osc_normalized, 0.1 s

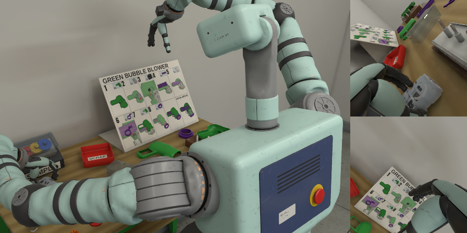R 553 -70 430, 0 0 -100, 100 0 0, 81, tips 13 -10 103, 18 89 104, 3 90 105. L 617 318 32, 4 -12 -99, -23 96 -12, 44, tips 13 -11 105, 18 -68 106, 4 -68 105. Base. Camera -312 509 674, 72 -54 -43, -59 -81 2

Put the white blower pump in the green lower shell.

[0.000, 0.000, 0.000, 0.000, 0.000, 0.000, -1.00, 0.000, 0.000, 0.000, 0.000, 0.000, 0.000, 0.000, 0.000, 0.000, 0.000, 0.000, 0.000, 0.000, 0.000, 0.000, 0.08, 0.000, -0.019, 0.000, 0.000, 0.016, 0.000, 0.000, 0.016, 0.000, 0.000, 0.000, 0.000]
